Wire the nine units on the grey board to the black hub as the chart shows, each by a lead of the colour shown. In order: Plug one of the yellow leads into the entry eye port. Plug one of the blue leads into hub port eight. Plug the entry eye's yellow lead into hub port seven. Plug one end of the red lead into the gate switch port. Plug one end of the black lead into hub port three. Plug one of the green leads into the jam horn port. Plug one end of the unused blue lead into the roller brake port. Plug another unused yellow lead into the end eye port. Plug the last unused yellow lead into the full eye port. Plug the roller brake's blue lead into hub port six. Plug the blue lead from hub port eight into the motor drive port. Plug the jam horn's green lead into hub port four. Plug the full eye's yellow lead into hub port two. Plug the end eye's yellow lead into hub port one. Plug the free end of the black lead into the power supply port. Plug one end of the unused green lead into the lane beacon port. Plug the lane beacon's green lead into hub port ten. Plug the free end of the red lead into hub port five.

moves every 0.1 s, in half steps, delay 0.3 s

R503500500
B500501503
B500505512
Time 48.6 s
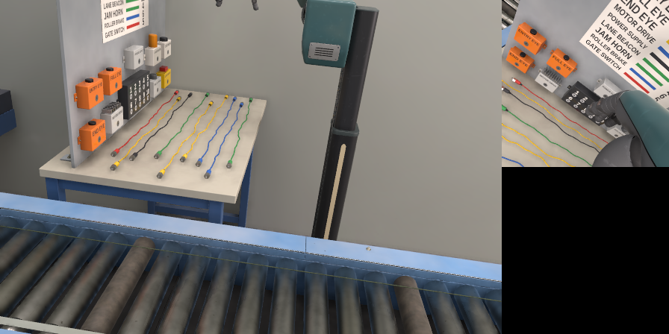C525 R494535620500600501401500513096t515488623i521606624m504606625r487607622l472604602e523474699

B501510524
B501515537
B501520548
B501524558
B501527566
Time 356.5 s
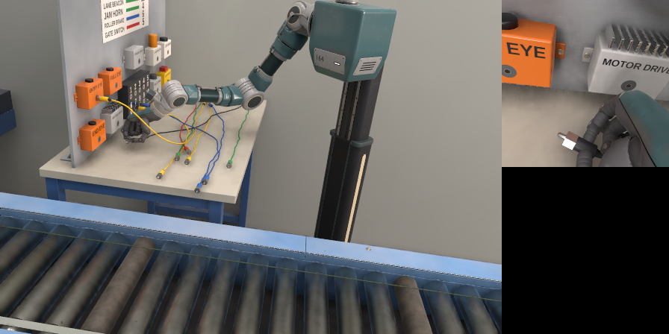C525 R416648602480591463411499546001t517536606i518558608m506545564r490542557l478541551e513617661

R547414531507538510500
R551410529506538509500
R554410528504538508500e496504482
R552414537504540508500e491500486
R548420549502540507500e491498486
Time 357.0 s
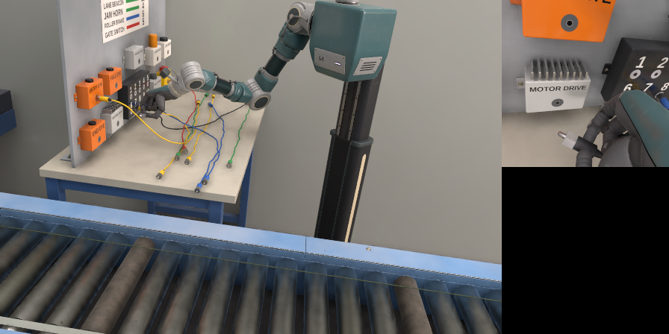C525 R426628614464590476428489569001t518536606i518558608m506546563r490542556l478542551e518620663

R541434564500540503500e507508470
R535450577499540502500e522520451
R523470588500540500500e530524440
R516488595500540497500e530522437
R502504600499540494500e520514437
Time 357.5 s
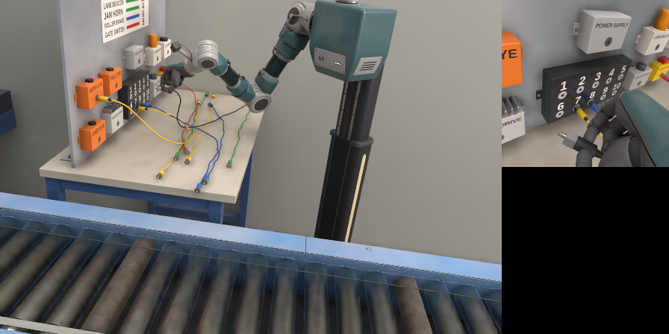C525 R437610630454588491457486589001t518536606i518558608m506546563r490542556l478542551e520622657

R492518600500540493500e503504460
R475536592499540492500e484494485
R461550584500538490500e470490487
R449560564500536490500e460486467
R444568543500534490500e455480460
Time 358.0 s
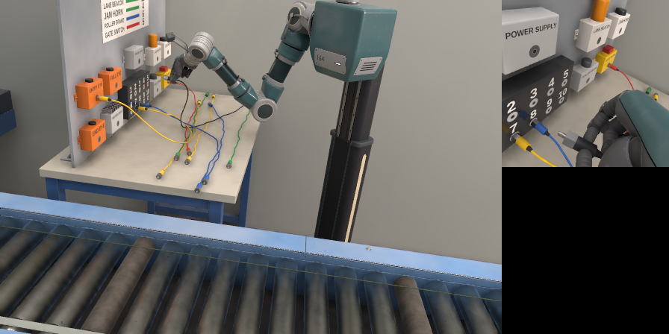C525 R436612655457590506489489599001t518536606i518558608m506546563r490542556l478542551e523624646

R456554522499522494500
R474534508
R489516502500502500500
R493510500
hold
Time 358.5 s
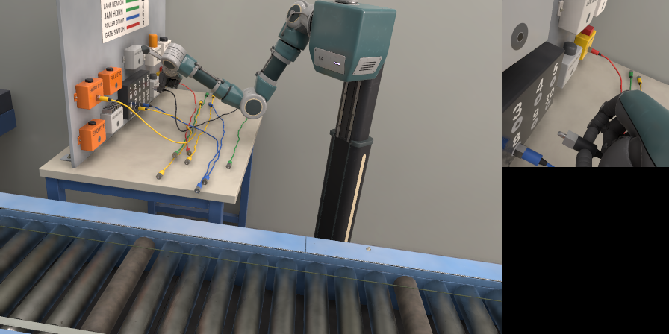C525 R425626667466593514511490599001t518536606i518558608m506546563r490542556l478542551e515621640

hold
hold
hold
hold
hold
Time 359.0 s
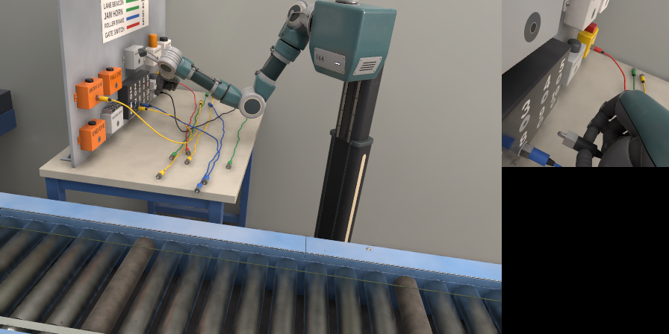C525 R423628667466593514511490599001t518536606i518558608m506546563r490542556l478542551e514620640

hold
R504498498
hold
hold
hold
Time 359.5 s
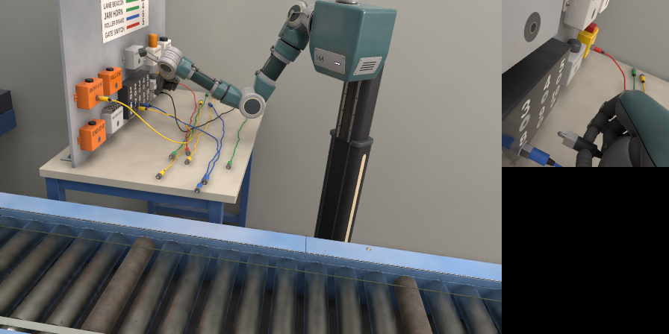C525 R423628667466593514511490599001t518536606i518558608m506546563r490542556l478542551e514620639

hold
hold
hold
hold
hold
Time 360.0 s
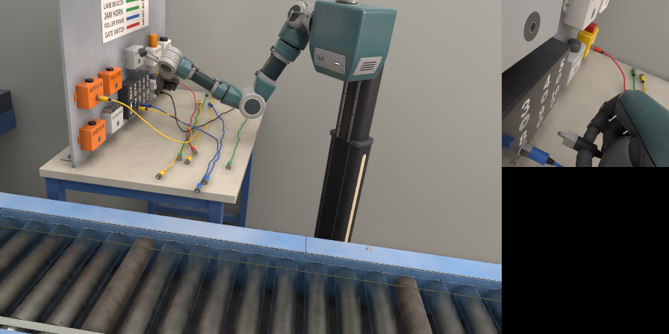C525 R423628666466593514511490599001t518536606i518558608m506546563r490542556l478542551e514620639

hold
Rt504528479i508470474r500501500
hold
R493498500500498497500
R476498502499496492500
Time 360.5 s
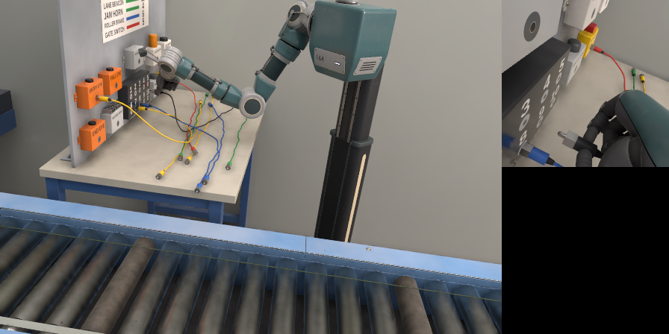C525 R423628667466593514511490599001t518536606i518558608m506546563r490543556l478542551e514620639

R463498502498496489500
R460496502497496488500
R472496501499496492500
R489496502
R503498500500500500500
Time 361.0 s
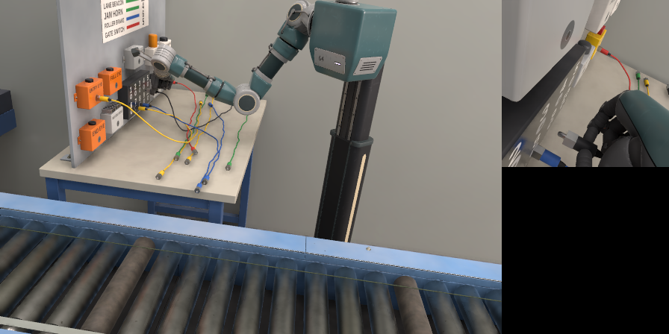C525 R417628667473596512508490599001t518536606i518558608m506546563r490543556l478542551e506616639

R506496499
hold
hold
hold
hold
